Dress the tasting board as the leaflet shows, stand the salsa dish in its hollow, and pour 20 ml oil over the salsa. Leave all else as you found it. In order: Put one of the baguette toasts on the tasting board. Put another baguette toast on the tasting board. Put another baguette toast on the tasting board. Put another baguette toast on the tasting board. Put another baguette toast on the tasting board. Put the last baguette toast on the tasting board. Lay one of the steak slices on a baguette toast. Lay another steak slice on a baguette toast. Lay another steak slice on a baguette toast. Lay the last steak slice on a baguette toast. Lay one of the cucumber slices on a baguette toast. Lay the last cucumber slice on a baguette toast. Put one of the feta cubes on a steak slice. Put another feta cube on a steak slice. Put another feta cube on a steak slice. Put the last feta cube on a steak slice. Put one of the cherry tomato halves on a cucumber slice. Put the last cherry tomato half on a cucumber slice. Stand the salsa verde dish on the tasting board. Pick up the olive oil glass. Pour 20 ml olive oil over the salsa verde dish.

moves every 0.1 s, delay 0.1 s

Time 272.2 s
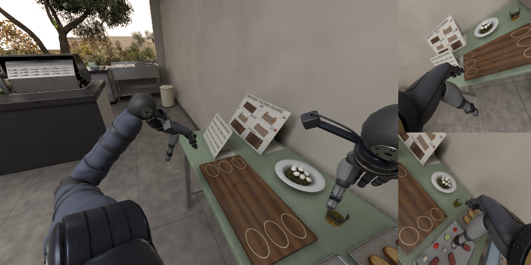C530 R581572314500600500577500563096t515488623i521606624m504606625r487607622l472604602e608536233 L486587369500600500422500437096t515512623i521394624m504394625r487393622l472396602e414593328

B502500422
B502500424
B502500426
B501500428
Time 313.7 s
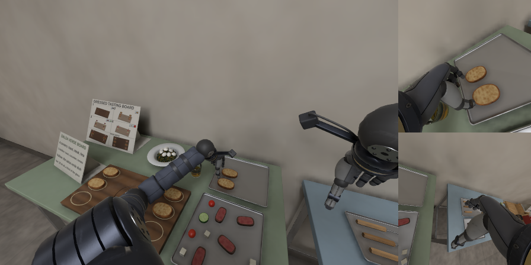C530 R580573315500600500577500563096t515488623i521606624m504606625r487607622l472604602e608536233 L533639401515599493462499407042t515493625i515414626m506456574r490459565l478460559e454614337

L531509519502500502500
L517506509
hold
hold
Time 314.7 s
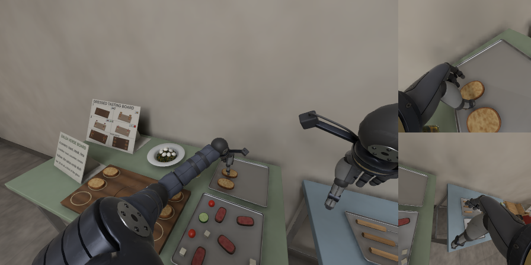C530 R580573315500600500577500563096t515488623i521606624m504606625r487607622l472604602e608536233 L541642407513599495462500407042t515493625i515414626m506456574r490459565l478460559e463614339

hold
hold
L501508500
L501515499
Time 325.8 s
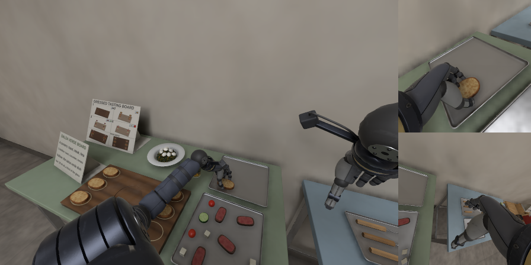C530 R581572315500600500577500563096t515488623i521606624m504606625r487607622l472604602e608536233 L534650388529593476437500422034t515488625i515421626m506457574r490460566l478460559e451624325

Lt500492499i500507499m500500497r500500497l501500497
hold
L499498500t501491499i501508499m500500497r500500497
L497487498i501509499m500500497r500500497l500500498
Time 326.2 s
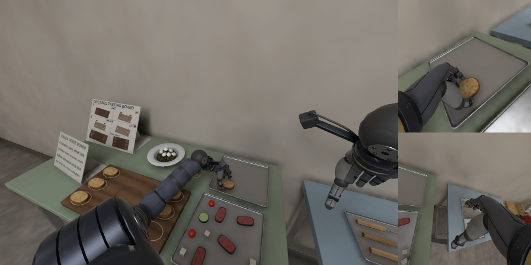C530 R581572315500600500577500563096t515488623i521606624m504606625r487607622l472604602e608536233 L534649388529593476437500422032t515487624i515422625m506457571r491460562l479460557e451624325

L491475494m500500497l500500498
L475474481t500492500m500500497r500500497l500500498
L458479469m500500497l500499498e460500476
L449487462500499500500e456502464
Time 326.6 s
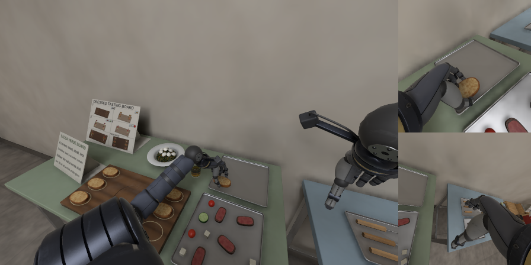C530 R580573315500600500577501563096t515488623i521606624m504606625r487607622l472604602e608536233 L523639381529593477437500422032t515487624i515423625m506456567r491460559l479460554e440623321

L446494460m500500497r499499498l500499498e456502456
L446499460499499500500
L446500461499499500500
L446501460499499500500m500499499r500498499l500499499
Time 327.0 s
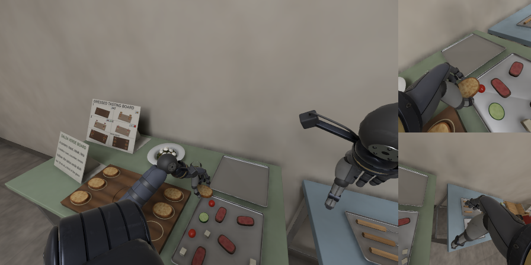C530 R581572315500600500577500563096t515488623i521606624m504606625r487607622l472604602e608536233 L503638366530593478439501421032t515486625i515423625m506456564r490459557l478459552e426623305

L446501460499499500500
L446500460499499500500
L446500460499499501500e485484434
L446501461e491481435
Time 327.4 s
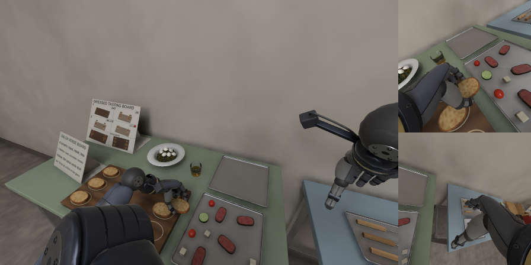C530 R581572315500600500577500563096t515488623i521606624m504606625r487607622l472604602e608536233 L477638346531593478441501419032t515486625i515423625m506456564r490458557l478458552e413617270

L448501462499499500500e495478439
L457501469e498481452
L469500477
L483501488
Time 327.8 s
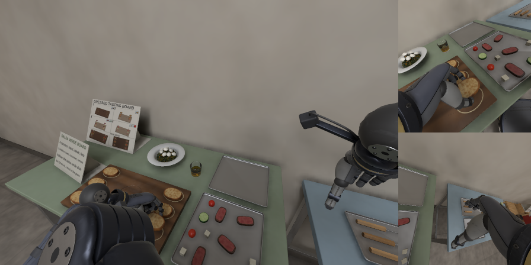C530 R581572315500600500577500563096t515488623i521606624m504606625r487607622l472604602e608536234 L458637333531593479442501419032t515486625i515423625m506456564r490458557l478458552e412609249

hold
hold
L500500500
L500501499
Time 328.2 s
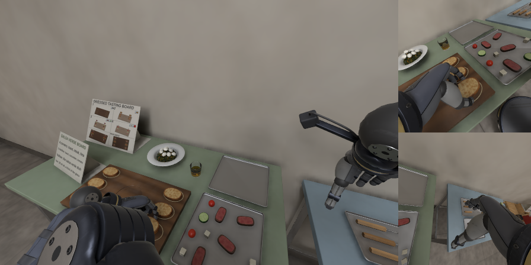C530 R581572315500600500577500563096t515488623i521606624m504606625r487607622l472604602e608536233 L457638332531593478442500419032t515486625i515423625m506456564r490458557l478458552e412609247

L500507500
L501514500
L501516500
L501513500t501494499i501506499
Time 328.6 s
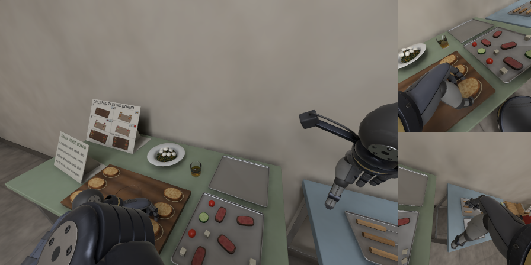C530 R580572315500600500577500563096t515488623i521606624m504606625r487607622l472604602e608536233 L457643332531592478442500419032t515486625i515423625m506456564r490458557l478458552e413610247

L500507500t500498500i500502500
L500501500t500501500i500499500
Lt500502500i500498500
Lt500503500i500497500
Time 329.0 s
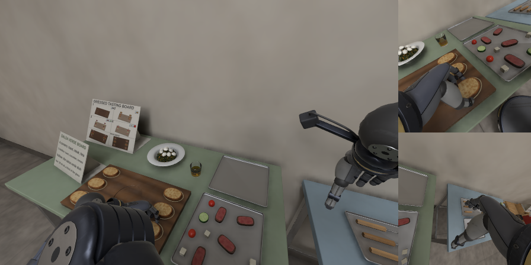C530 R581572315500600500577500563096t515488623i521606624m504606625r487607622l472604602e608536233 L457645332531593478442500419034t515488624i515422625m506456564r490458557l478458552e414611247

Lt500504500i500496500
Lt500506500i500493500m500501505r500501502l500502503
Lt500503500m500501507r500502506l500501503
Lm500501507l501502505
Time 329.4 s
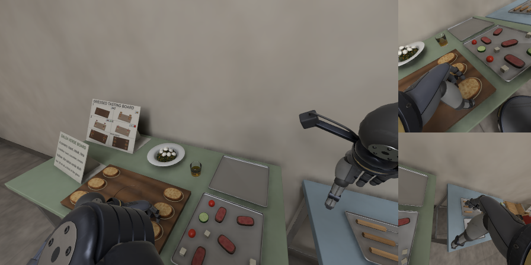C530 R581572315500600500577500563096t515488623i521606624m504606625r487607622l472604602e608536233 L457644332531593478442500419042t515493624i515416625m506456566r490458558l478459553e414610247

L500498500m500500505l500500503
L500486500m500500504r500500502l500500503
L501470501r500500502l500500502
L504455508r500500502
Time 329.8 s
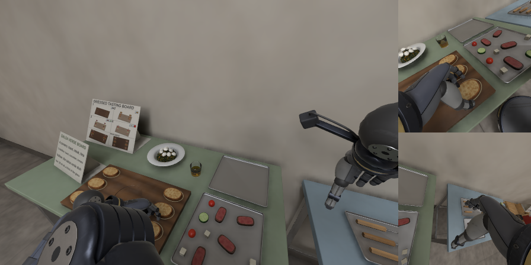C530 R581572315500600500577500563096t515488623i521606624m504606625r487607622l472604602e608536233 L457640332531593478442500419043t515493624i515414625m506457573r490460563l478460557e413610247

L509448517r500500502e484499538
L518458533r500500502l501500501e490510560
L525473545e491507571
L523486543l500501501
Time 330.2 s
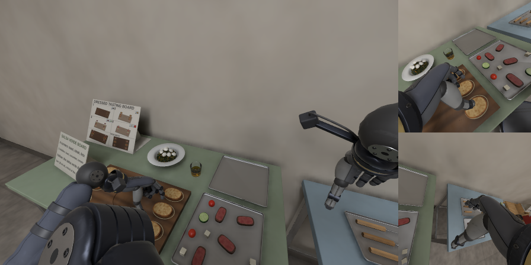C530 R581572315500600500577500563096t515488623i521606624m504606625r487607622l472604602e608536234 L463621343531593478442500419043t515493624i515414625m506457574r490460566l479460559e407610264

L517496533l500501501
L509499516
L503499504
hold
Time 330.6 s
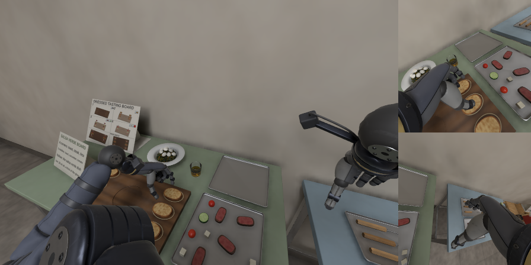C530 R581573315500600500577500563096t515488623i521606624m504606625r487607622l472604602e608536233 L469619354531592477442499419043t515493624i515414625m506457574r490460566l479461560e405609283

hold
hold
hold
hold
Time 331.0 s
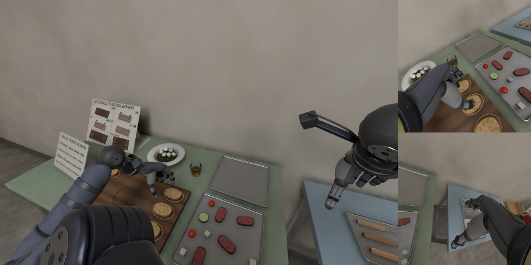C530 R581573315500600500577500563096t515488623i521606624m504606625r487607622l472604602e608536233 L469619354531593478442500419043t515493624i515414625m506457574r490460566l479461560e405609283

L500501500
L500501500
hold
hold
B499500503
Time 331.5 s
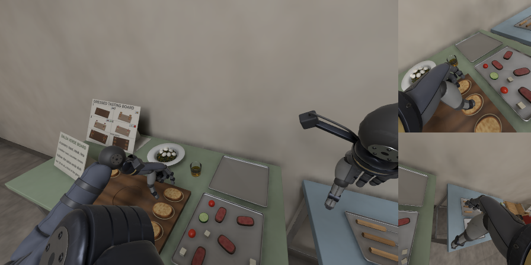C530 R580573315500600500577500563096t515488623i521606624m504606625r487607622l472604602e608536233 L469619354531593478442500419043t515493624i515414625m506457574r490460566l479461560e405609283

B496500515
B491500532
R497499500 L497500499 B486500548
B483499560
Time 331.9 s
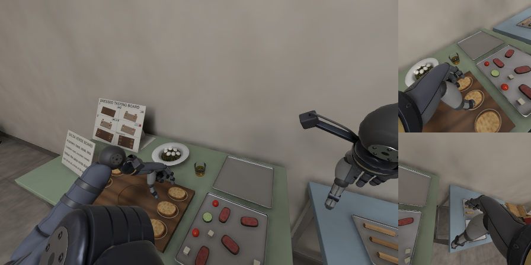C530 R580573315499600500577501563096t515488623i521606624m504606625r487607622l472604602e607536233 L469619354530593478442500419043t515493624i515414625m506457574r490460566l479461560e404609283

B481499568
R499499500 L499499499 B480499570
L500499499 B480499569
B482499565
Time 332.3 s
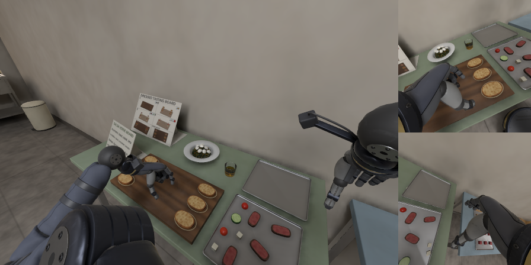C530 R580572315500600500577500563096t515488623i521606624m504606625r487607622l472604602e607536236 L469619354531593478442500419043t515493624i515414625m506457574r490460566l479461560e403609280

B485499555
B488499541
R502501500 L503500501 B493500525
R503501499
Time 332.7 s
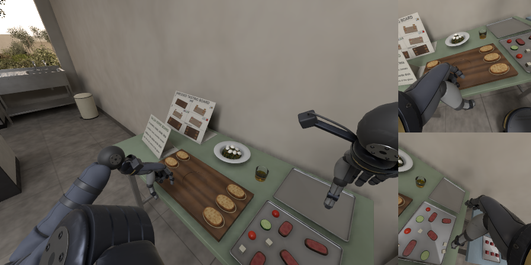C530 R580572315500600500577500563096t515488623i521606624m504606625r487607622l472604602e609536234 L469619354531592478442500419043t515493624i515414625m506457574r490460566l479461560e405609283

R504501499
L503500500
hold
hold
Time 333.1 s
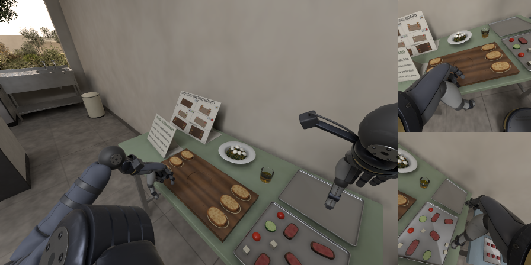C530 R580573315500600500577500563096t515488623i521606624m504606625r487607622l472604602e608536233 L469619354531593478442500419043t515493624i515414625m506457574r490460566l479461560e404609283

hold
hold
hold
R508497490 L513500499t500496500i500505500
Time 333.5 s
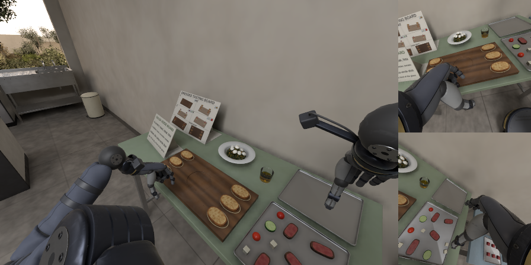C530 R581572315500600500577500563096t515488623i521606624m504606625r487607622l472604602e608536233 L469619354531593478442500419043t515493624i515414625m506457574r490460566l479461560e405609283

R517494478 L528500498501500501500
R527493466 L544499497501499502500t500496500i500505500
R535493456 L556499496501498502500t500496500i500505500
R539494452 L562499496502499502500
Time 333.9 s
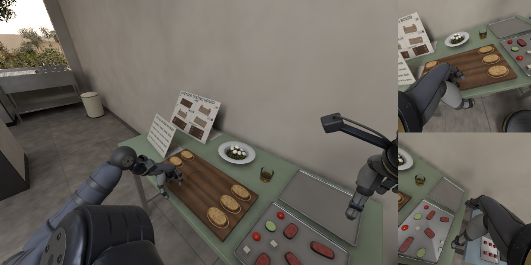C530 R587570306500600500577500563096t515488623i521606624m504606625r487607622l472604602e614536224 L481619353530593478442499418037t515490624i515418625m506457574r490460566l479461560e406609289

R538496452 L563499496502499502500t500497500
R537498452 L562499497502498502500t501500500
R537500453 L561499497502498502500t500496500i500506500m500500499r500500499l500500499
R534503457 L556499495t500498500i499500500m500499500r499500500l501500500e534486557
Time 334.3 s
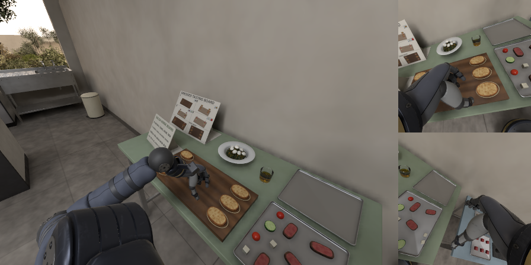C530 R604568285500600500577500563096t515488623i521606624m504606625r487607622l472604602e621539199 L508619352526595481444499417032t515486624i515422625m506457574r490460566l479461560e412606314

R530505462 L549499494502498501500t500496500i500503500r500500499e539492546
R528507464 L546500493502498502500t500499500i500497500m500500501r500500501e546503536
R528509464 L546500490501498502500t500501500e558520523
R528511464 L548500487501499501500t500501500e565528512
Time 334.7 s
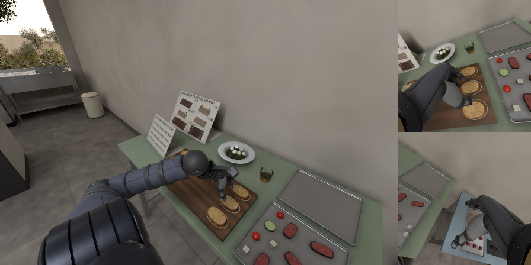C530 R620571265500600500577500563096t515488623i521606624m504606625r487607622l472604602e620546172 L533619349523596484446499416028t515483624i515424625m506456574r490460566l479461560e437606337

R525512469 L552499482502499502500
R520511475 L556499477502498503500
R512508486 L557500473502498503500
R504503495 L555501470502499502500
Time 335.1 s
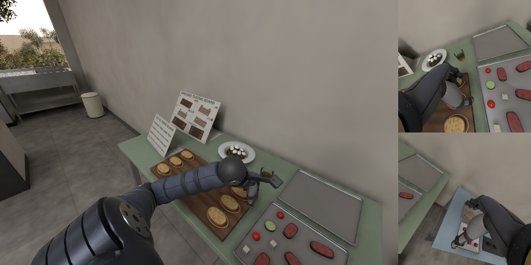C530 R629576254500600500577500563096t515488623i521606624m504606625r487607622l472604602e617550161 L553619342520597487448499415030t515484624i515422625m506457575r490460567l479461560e461614340

L553504469502499502500
L552509470502499502500
L552516472502498502500
L551523475502498502500
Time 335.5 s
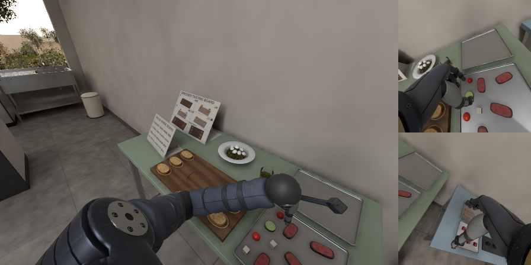C530 R630576252500600500577500563096t515488623i521606624m504606625r487607622l472604602e617551159 L577621329516598490450500414030t515484624i515422625m506457575r490460567l479461560e491617333

L548530479501499502500e535499479
L543536484501499502500
L533534490
L524527493
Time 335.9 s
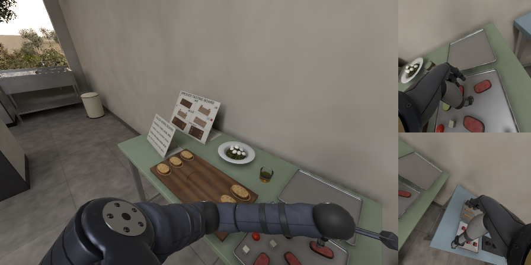C530 R630576252500600500577500563096t515488623i521606624m504606625r487607622l472604602e617551159 L598634320512599493452499412030t515484624i515422625m506457575r490460567l479461560e508616324

L513516497500500499500
L503507500
L499502501
hold
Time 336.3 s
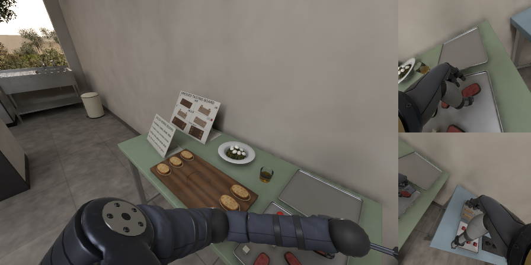C530 R630576252500600500577500563096t515488623i521606624m504606625r487607622l472604602e617551159 L605642318512599493452500412030t515484624i515422625m506457575r490460567l479461560e511617319

hold
R500500500
L499503500
L499510501
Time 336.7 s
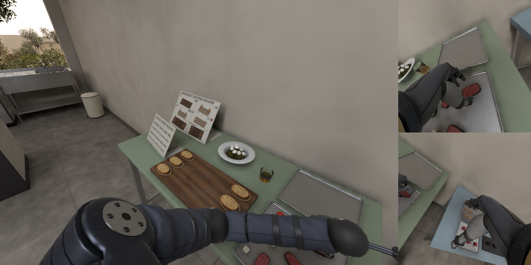C530 R630576252500600500577500563096t515488623i521606624m504606625r487607622l472604602e617551159 L605642318512599493452500412030t515484624i515422625m506457575r490460567l479461560e511617319

L499516501500499501500
L499518500
L500515499t500495500i500505500
L500508500
